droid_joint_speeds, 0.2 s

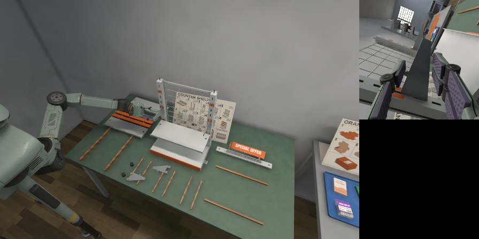R joints -42 107 109 100 138 -41 13, 744 -290 1012, 2 -100 0, -35 -1 -93, 45. Torso joints 619. Base. Camera 58 -803 1796, 64 31 -70, 42 -91 -2

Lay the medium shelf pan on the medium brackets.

[-0.03, 0.00, 0.00, 0.02, 0.00, -0.01, 0.01, 0.62, 0.000, 0.000, 0.000, 0.00]
